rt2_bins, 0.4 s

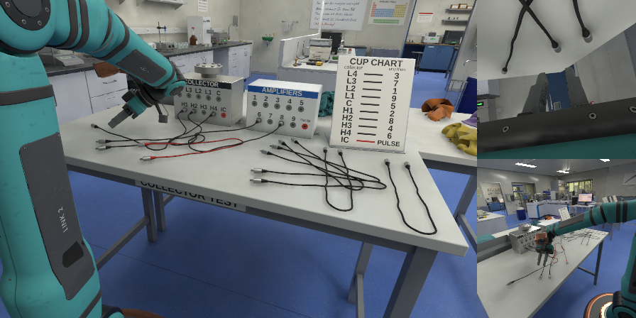R 523 240 71, -31 73 -60, -91 -41 -1, 27. Camera -182 -386 364, 86 26 -43, 30 -95 3

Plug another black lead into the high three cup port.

0 126 130 122 129 128 134 193
